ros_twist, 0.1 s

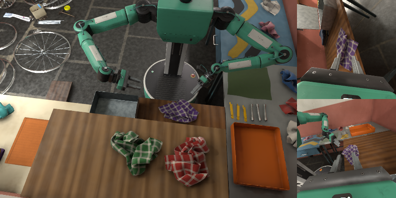R 540 -214 253, 1 94 -34, 100 -1 -1, 34. L 449 128 81, 62 -57 -54, -39 37 -84, 35. Base. Camera 1162 -67 1277, -46 -7 -88, -13 99 -1

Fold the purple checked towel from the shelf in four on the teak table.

right_twist: {linear: {x: 0.000, y: 0.000, z: 0.000}, angular: {x: 0.00, y: 0.00, z: 0.00}}
right_gripper: {position: 0.034}
left_twist: {linear: {x: -0.025, y: -0.070, z: -0.086}, angular: {x: -0.14, y: -0.19, z: 0.38}}
left_gripper: {position: 0.035}
cmd_vel: {linear: {x: 0.000, y: 0.000}, angular: {z: 0.00}}
